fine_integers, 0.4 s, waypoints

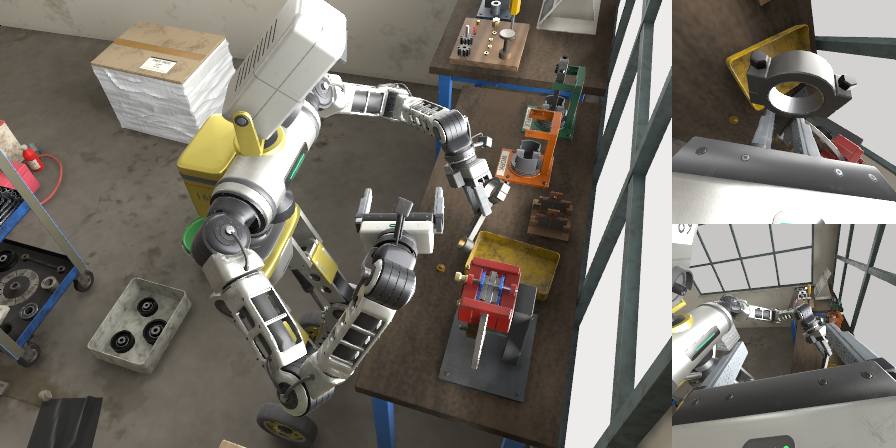R 363 -96 1250, -18 97 -18, 98 19 9, 110. L 473 169 953, 48 -36 -80, 61 -52 60, 24. Base. Camera 550 -742 1989, -29 58 -76, 94 34 -10
36287,-9559,125000,-11354,-14930,-10602,11000,47349,16947,95316,23081,10783,3982,2433,0,0,0

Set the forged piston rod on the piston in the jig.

36239,-9581,125018,-11353,-14936,-10605,11000,48966,31124,97799,25250,6380,8633,15,3,3,0
